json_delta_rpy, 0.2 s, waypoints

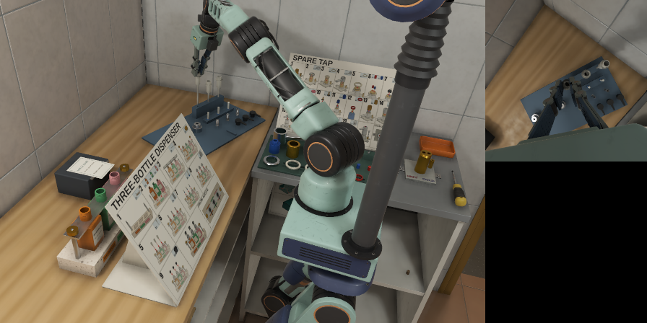R 593 -509 1057, 28 -19 -94, -56 -83 0, 17. Base. Camera -11 902 1722, 23 -79 -57, -95 -32 7

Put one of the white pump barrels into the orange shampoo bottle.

{"arm": {"position": {"x": 3.0, "y": 13.8, "z": 3.0}, "rotation": {"roll": 0.0, "pitch": 0.0, "yaw": 2.0}, "grip": 0.00}}
